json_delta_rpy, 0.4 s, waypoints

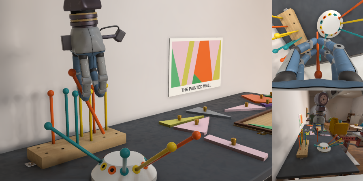R 369 -623 196, -11 -3 -99, 32 94 -7, 0, tips 18 -7 146, 18 6 146, -18 10 147, -18 -10 147. Base. Camera 758 -49 326, -67 -72 -18, -74 68 0

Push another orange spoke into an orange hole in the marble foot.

{"arm": {"position": {"x": 99.6, "y": 83.8, "z": -8.1}, "rotation": {"roll": 5.6, "pitch": 14.6, "yaw": 24.9}, "thumb": {"thumb_x": 0.0, "thumb_y": 1.2, "thumb_z": -1.2}, "index": {"index_x": 0.0, "index_y": -2.4, "index_z": -1.1}, "middle": {"middle_x": 0.0, "middle_y": -5.8, "middle_z": -2.2}, "ring": {"ring_x": 0.0, "ring_y": 5.7, "ring_z": -2.2}}, "base": {"forward": -0.1, "left": 0.0, "turn_left": 0.0}}
